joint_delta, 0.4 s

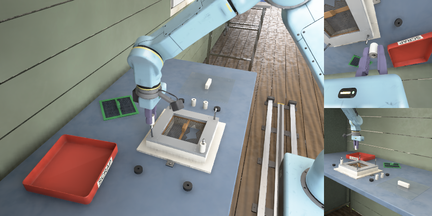R joints 6 33 16 97 -27 59 -1, 581 51 151, 0 1 -100, 0 100 1, 18. Torso joints 488. Base. Camera 337 546 585, 31 -75 -58, -92 -38 0

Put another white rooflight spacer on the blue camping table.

R404518491576516391643482 B500500500
